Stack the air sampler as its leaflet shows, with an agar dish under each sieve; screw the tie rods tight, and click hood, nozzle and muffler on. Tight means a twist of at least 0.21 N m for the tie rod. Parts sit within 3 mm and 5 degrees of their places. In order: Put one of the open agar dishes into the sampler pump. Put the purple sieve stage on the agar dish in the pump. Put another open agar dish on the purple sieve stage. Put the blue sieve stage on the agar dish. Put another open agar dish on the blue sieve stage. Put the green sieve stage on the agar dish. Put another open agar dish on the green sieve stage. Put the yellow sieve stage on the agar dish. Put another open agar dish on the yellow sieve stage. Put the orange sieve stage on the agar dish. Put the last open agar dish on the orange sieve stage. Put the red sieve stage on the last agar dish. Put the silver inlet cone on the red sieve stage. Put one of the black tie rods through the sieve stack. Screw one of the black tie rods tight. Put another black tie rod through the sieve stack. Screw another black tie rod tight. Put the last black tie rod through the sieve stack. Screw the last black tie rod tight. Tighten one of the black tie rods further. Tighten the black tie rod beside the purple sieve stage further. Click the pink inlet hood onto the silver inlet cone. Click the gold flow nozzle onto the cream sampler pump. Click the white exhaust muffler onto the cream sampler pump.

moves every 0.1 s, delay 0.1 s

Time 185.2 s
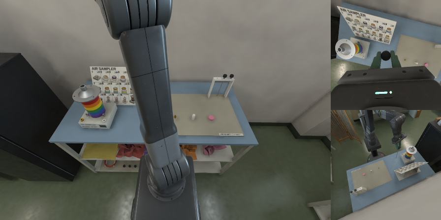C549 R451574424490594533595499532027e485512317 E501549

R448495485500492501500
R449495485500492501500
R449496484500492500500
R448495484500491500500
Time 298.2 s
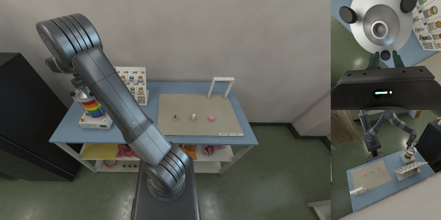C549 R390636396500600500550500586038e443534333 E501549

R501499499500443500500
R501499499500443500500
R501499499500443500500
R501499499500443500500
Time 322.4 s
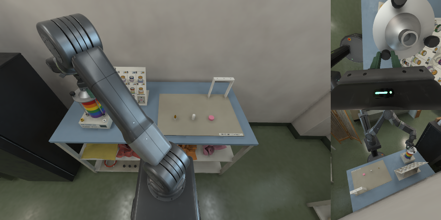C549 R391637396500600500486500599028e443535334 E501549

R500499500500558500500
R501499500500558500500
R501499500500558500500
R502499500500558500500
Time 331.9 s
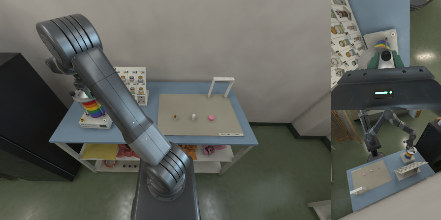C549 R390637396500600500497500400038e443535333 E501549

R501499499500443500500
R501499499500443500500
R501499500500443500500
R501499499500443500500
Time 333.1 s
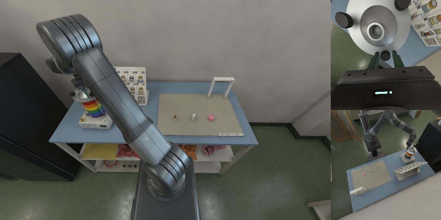C549 R390637396500600500559500581038e443535334 E501549

R501499499500443500500
R501499499500447500500
R501499499500467500500
R501499499500488500500
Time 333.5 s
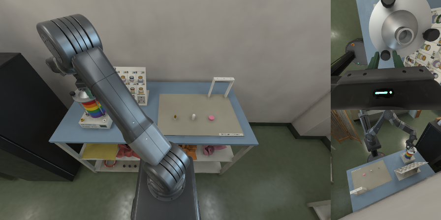C549 R390637396500600500485500599038e443535334 E501549

hold
hold
R501499499501502500462
R501499499501508500500
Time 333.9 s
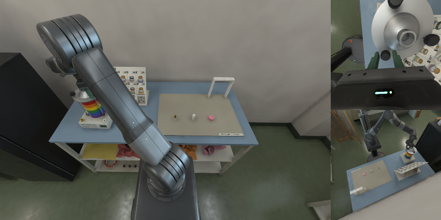C549 R390637396500600500481500598038e443535334 E501549

R501499499500526500500
R501499499500546500500
R501499500500555500500
R501499500500557501500
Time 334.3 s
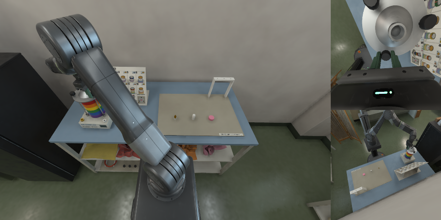C549 R390637396501600500527500596027e443535334 E501549

R502499500500558501500
R502499500500558500500
R501499500500558500500
R501499500500558500500
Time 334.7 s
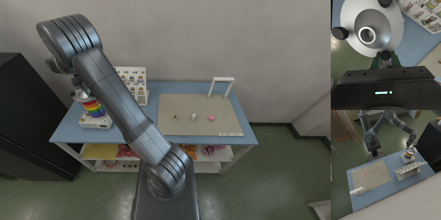C549 R390637396500600500590500544028e443535334 E501549

R502499500500559500500
R502499500500558500500
R502500499500558500500
R502500499500558500500
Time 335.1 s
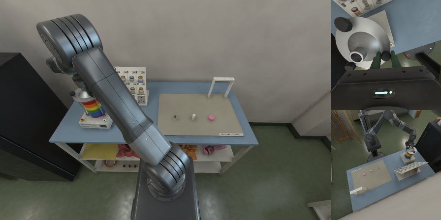C549 R390637397500600500592500462028e443535334 E501549

R501499499500558500500
R501499499500558500500
R501499499500558500500
R500499499500558500500
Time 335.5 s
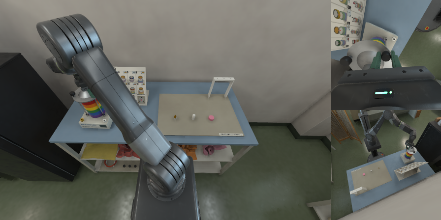C549 R391637396500600500533500406028e443535334 E501549

R500499500500558500500
R500499500500555500500
R501499500500535500500
R501499500501514500500
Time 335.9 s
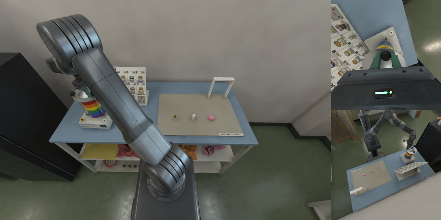C549 R390637396500600499456499410028e443535334 E501549

hold
hold
R502499500500500500515
R502499500500500500511
hold
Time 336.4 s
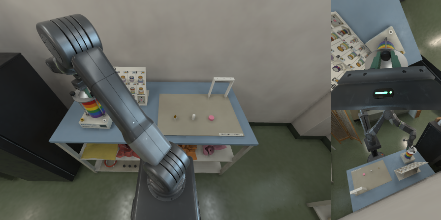C549 R390637396500600500452500412027e443535334 E501549

hold
hold
hold
hold
hold
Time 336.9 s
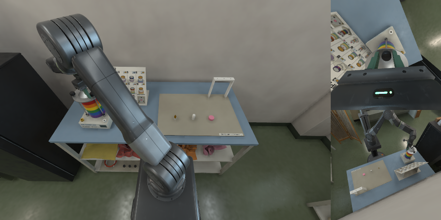C549 R391637397500600500452500412038e443535334 E501549

R501499499500498500500
R501499499500493500500
R501499499500475500500
R501499499500456500500
R501499499500446500500
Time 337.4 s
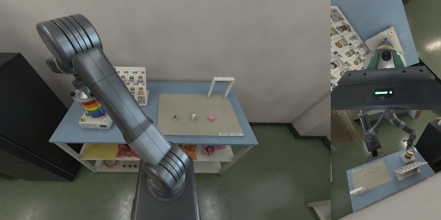C549 R390637396500600500467500406038e443535334 E501549

R501499499500444500500
R501499499500445500500
R501500499500445501500
R501500499500444501500
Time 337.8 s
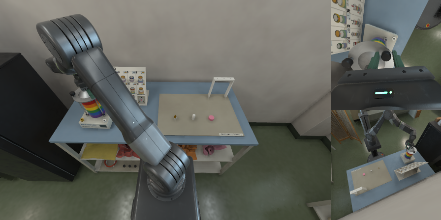C549 R390637397500600500546500411038e443535334 E501549

R501499499500444500500
R501498499500445500500
R501499499500449500500
R501499499500468500500
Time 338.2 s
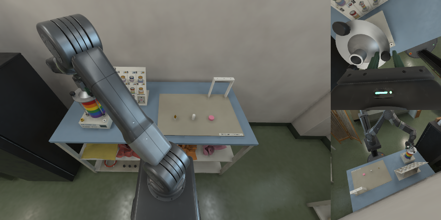C549 R390637396500600500596500473038e443535334 E501549

R501499499500488500500
hold
hold
R501499499500502500462
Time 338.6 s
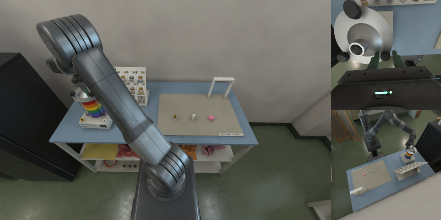C549 R390637396500600500600500502038e443535334 E501549

R501499499500507500500
R501499499500526500500
R501499499500545500500
R501499499501553500500
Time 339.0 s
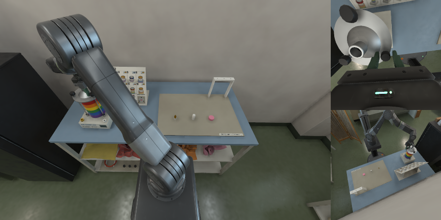C549 R390637396500600500599500485034e443535334 E501549

R501499499500555500500
R501499499500556500500
R501499499500557500500
R501499499500557500500
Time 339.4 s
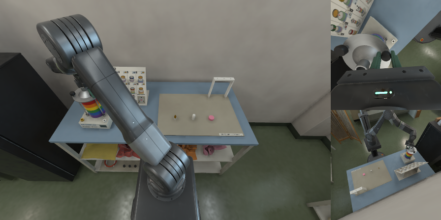C549 R390637397500600500558500419028e443535334 E501549

R501499499500557500500
R501499500501557500500
R501499500501553500500
R501499500500533500500
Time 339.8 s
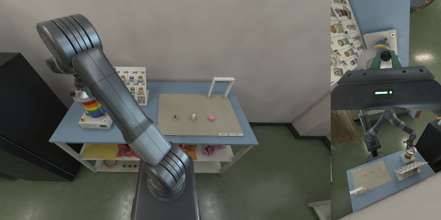C549 R390637396500600500479500402028e443535334 E501549

R501499500500513500500
hold
hold
R501499500500501500515
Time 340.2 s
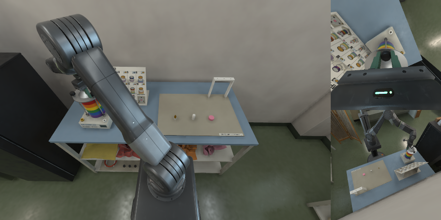C549 R390637396500600500452500412027e443535334 E501549

R501499500500501500511
hold
hold
hold
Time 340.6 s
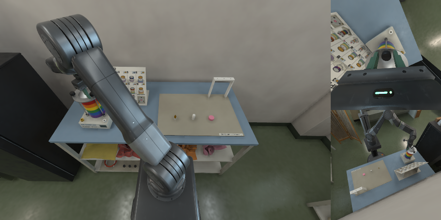C549 R390637396500600500451500413042e443535334 E501549

hold
hold
hold
R501492499500476501506
R501485499500452501500
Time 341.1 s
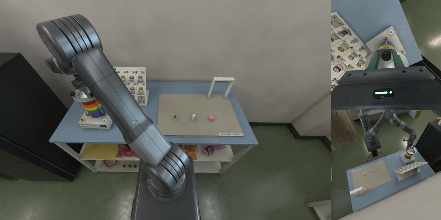C549 R390637396500600499454500411038e443535334 E501549

R501480499501442500500
R501481499501442500500
R499481499500442500500
R497482499500442500500
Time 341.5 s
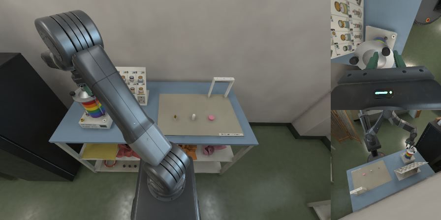C549 R390630396500600500536500407044e445532332 E501549

R494484498500442500500
R490486498500442500500
R487490498500442500500
R485494497500442500500
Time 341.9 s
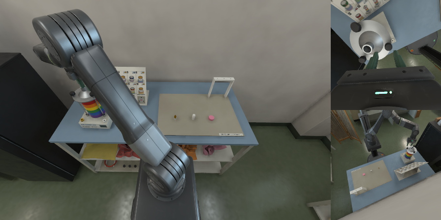C549 R386623396500600500595500467044e445532331 E501549

R484497497500442500500
R483498497500442500500
R483499498500442500500
R483498499500442500500
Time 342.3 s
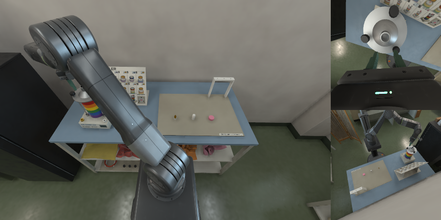C549 R379622395500600500586500551044e441535331 E501549

R483499500500442500500
R483499501500442500500
R484499502500442500500
R484499502500442501500
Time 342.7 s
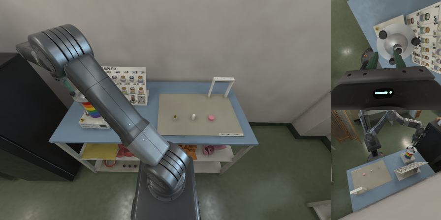C549 R371622396500600500517500598044e436540332 E501549

R484501502500442501500
R484503503501442500500
R486507503501442500500
R489510501500442500500
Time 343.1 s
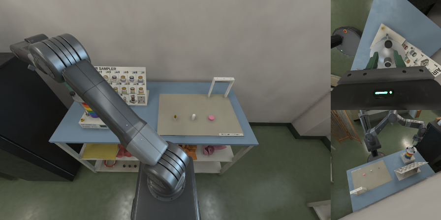C549 R364623397500600500436500577044e431546334 E501549

R493514501500442501500
R496516500500442501500
R500516500500442500500
R501516499500442500500
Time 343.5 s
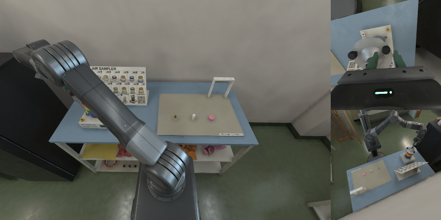C549 R361630398500600500400500502044e427550336 E501549

R501517499500442501500
R501515499500446501500
R501508499501466500500
hold
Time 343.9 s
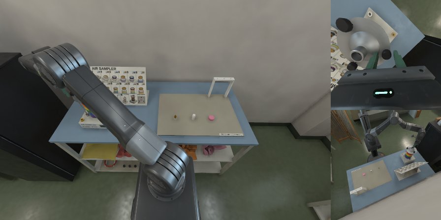C549 R361637398500600500429500430044e426552336 E501549

hold
hold
R501499499500502501460
R501499499500507501460
R501499499500526500460
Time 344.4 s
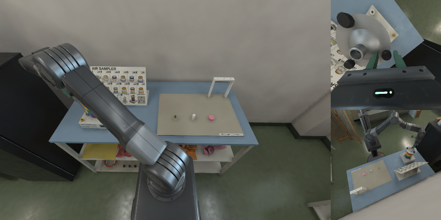C549 R361637398500600500431500427044e426552336 E501549

R501499499500546500500
R501499499500555500460
R502499500500557500500
R502499500500557500500
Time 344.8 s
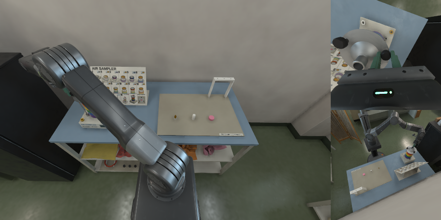C549 R361637398500600500403500476027e426552336 E501549

R502499500500557500500
R501499500500557500500
R501499500500557500500
R501499500500556500500
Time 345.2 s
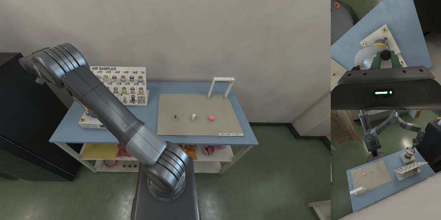C549 R361637398500600500418500557027e426552336 E501549

R501498500500556500500
R501498500500557500500
R501498501500557500500
R500498501500557500500
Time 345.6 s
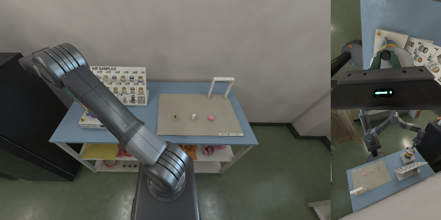C549 R361637398500600500487500599027e426552336 E501549

R500498501500558500500
R500498501500558501500
R501498502501557501500
R501498502501557500500
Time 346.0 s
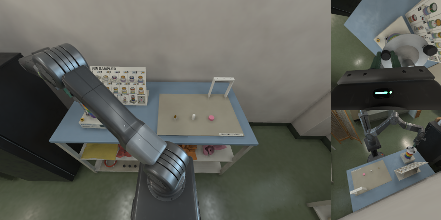C549 R361637398500600500565500576027e426552337 E501549

R502499501500558500500
R502498501500558500500
R502498501500558500500
R502498500501558500500
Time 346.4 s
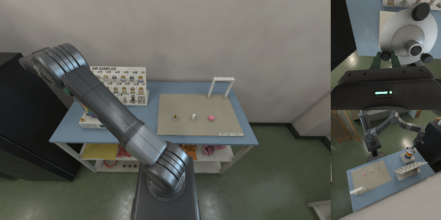C549 R361637398500600500600500502027e426552337 E501549

R501498500501557500500
R501498500500557500500
R501498500500558500500
R501498500500559500500
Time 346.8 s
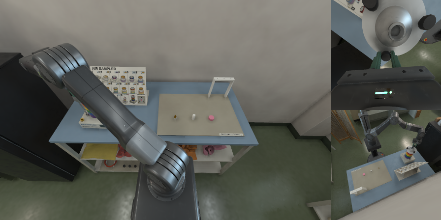C549 R361637398500600500568500427027e426552336 E501549

R500498500501558500500
R500499501501558500500
R499499501501554501500
R500499501500535501500
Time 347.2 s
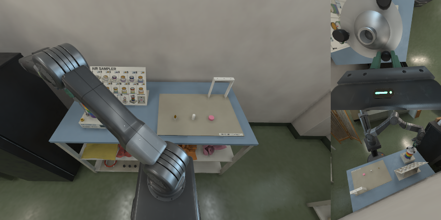C549 R361637398501600500491500400028e426552337 E501549

R501499501500514500500
hold
hold
R501499499500500500500
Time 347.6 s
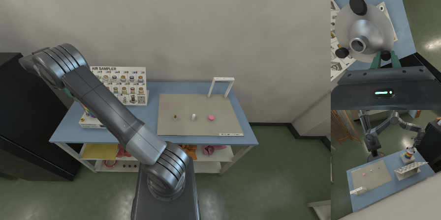C549 R361637398500600499461500408027e426553336 E501549

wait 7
R501499499500500500514
R501499499500500500511
hold
hold
hold
hold
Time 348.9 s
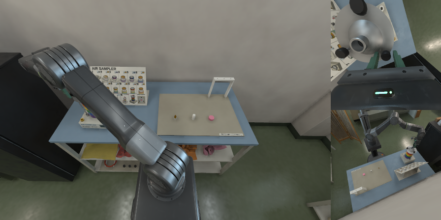C549 R361637397500600499461500408041e426553336 E501549

hold
hold
R501499500500498500500
R501499501501493501500
R502499500501475501500
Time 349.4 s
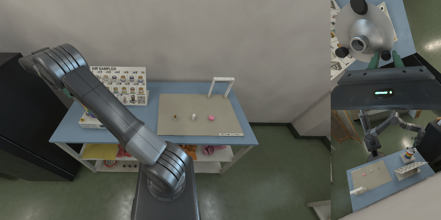C549 R361637398500600499463500407038e426553336 E501549

R502498499500456500500
R501498499500447500500
R500499499500445500500
R501499499500444500500
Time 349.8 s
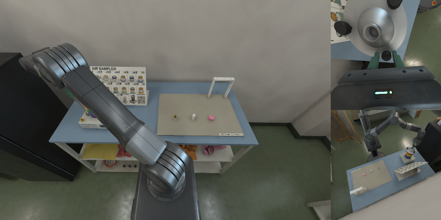C549 R361637398500600500526500403038e426552336 E501549

R501499499500444500500
R501499499500445500500
R501499499500445500500
R501499499500445500500
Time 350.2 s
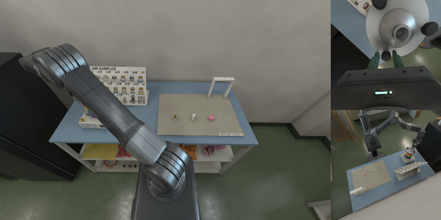C549 R361637398500600500589500454038e426553336 E501549

R501499499500448500500
R501499499500467500500
hold
hold
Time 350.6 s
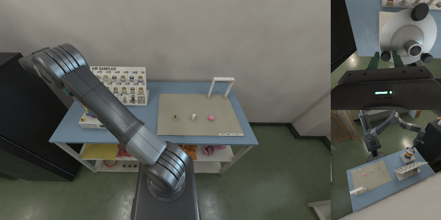C549 R361637398500600500599500512038e426553336 E501549

hold
R502499499500502500462
R502499499500507500500
R501498499500526501500
R501498499500545501500
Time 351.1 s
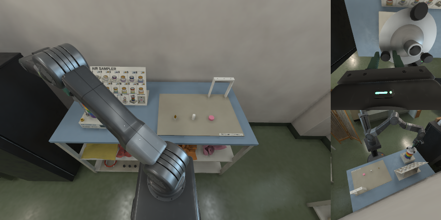C549 R361637398500600500600500507038e426553336 E501549

R501499499500553500500
R501499499500555500500
R501499499500556500500
R500499499500556500500
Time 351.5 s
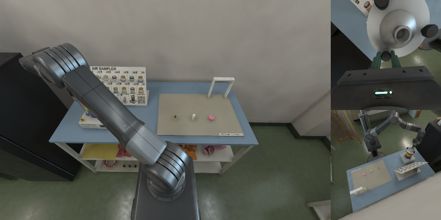C549 R361637398500600500580500440028e426552336 E501549

R500499499500556500500
R500499500501557500500
R500499500501557500500
R500499501501553500500
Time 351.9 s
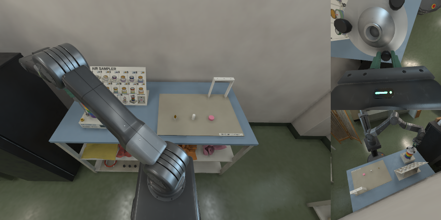C549 R361637398500600500510500401028e426552337 E501549

R501499501500534500500
hold
hold
hold
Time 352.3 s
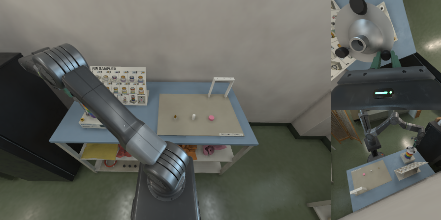C549 R361637398500600500461500408027e426553337 E501549

R502499500501501500514
R502499500501501500512
hold
R502499501500500500500
hold
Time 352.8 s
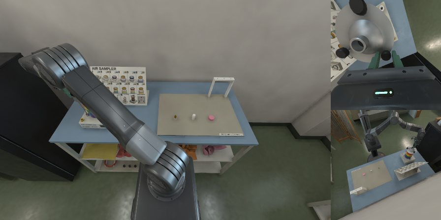C549 R361637398500600500460500408039e426552336 E501549

hold
hold
hold
hold
R501492498500477500506
